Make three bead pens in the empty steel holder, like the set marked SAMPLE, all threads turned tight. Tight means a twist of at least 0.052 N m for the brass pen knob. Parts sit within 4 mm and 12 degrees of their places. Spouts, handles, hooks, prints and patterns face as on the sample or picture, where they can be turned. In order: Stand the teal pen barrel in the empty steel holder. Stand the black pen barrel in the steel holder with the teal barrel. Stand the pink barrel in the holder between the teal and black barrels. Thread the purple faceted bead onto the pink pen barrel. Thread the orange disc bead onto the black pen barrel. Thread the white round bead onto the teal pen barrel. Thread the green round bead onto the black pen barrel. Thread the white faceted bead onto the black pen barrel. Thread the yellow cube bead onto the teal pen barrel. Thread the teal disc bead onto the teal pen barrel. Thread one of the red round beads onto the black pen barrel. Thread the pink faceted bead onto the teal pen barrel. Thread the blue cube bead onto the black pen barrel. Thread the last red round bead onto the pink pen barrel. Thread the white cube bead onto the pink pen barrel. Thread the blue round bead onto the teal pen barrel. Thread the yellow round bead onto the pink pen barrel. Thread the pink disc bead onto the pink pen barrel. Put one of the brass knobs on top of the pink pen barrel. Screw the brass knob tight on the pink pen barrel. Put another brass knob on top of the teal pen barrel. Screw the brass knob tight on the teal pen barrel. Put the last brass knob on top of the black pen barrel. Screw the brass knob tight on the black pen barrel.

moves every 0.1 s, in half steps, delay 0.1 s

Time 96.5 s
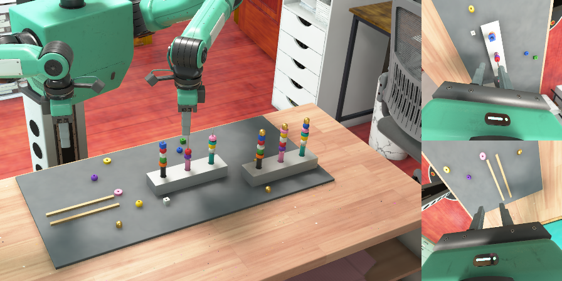C533 R417709568502600500523499403035e324661570 L488713588499600499493501600032e510653680

L461536419498474499500
L471564443498472499500
L484586470498472499500
L495600489498476499500
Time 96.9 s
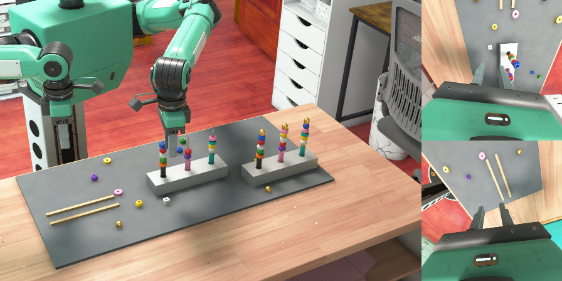C533 R417709568502600500523499403035e324661569 L479721571499600499474500597032e496662665

L500602500497478501500
L501590503499482502500
L499570504500486500500e497534486
L499548504498490499500
